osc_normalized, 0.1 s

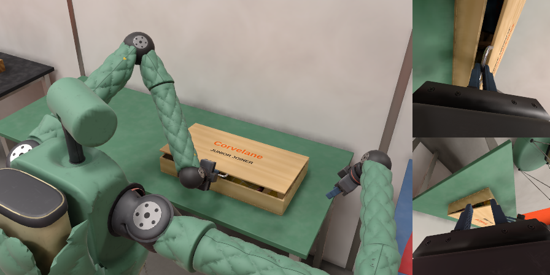R 621 -587 210, 12 51 -85, -98 22 0, 40. L 590 -134 118, 84 3 -54, 54 3 84, 8. Base. Camera -533 -788 1172, 70 43 -56, 52 -85 0

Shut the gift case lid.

[0.000, 0.000, 0.000, 0.000, 0.000, 0.000, 0.26, -0.001, -0.002, -0.014, 0.003, -0.006, 0.001, 0.89, 0.000, 0.000, 0.000]
